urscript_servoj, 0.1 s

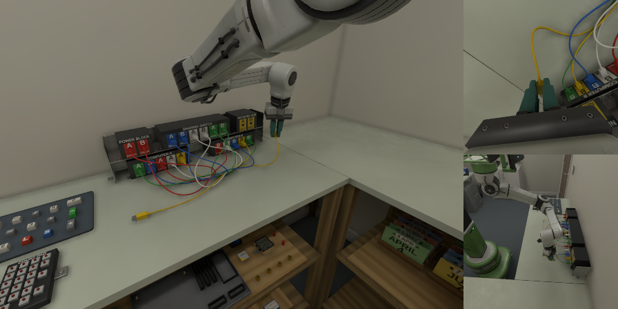R joints -14 68 90 91 -58 -83 -48, 761 -298 117, 19 -8 -98, 49 87 2, 14. Torso joints 549. Base. Camera 167 245 419, 78 -44 -45, -51 -86 -3
servoj([-0.2488, 1.1793, 1.5689, 1.5936, -1.0086, -1.4567, -0.8405])
rq_move(218)
set_torso([0.549])
set_base([0.000, 0.000, 0.0000])

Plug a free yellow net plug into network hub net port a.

servoj([-0.2660, 1.1822, 1.5339, 1.5580, -1.0064, -1.4881, -0.9396])
rq_move(255)
